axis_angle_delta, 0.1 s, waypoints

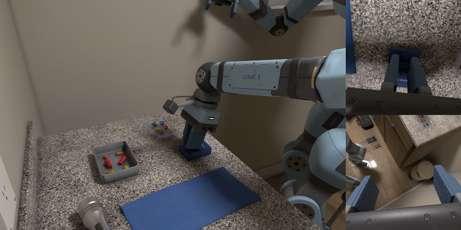R 517 -61 317, -7 73 -68, 87 38 32, 94. L 463 492 38, 22 22 -95, 71 -71 0, 18. Camera 279 1070 407, 34 -84 -43, -93 -36 -3

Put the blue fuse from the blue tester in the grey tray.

right position: 0.2 0.1 0.0; rotation: -0.64 0.76 -0.11 0.1
left position: -0.3 -0.3 -0.8; rotation: 0.70 -0.71 0.00 12.3; gripper: 0.0
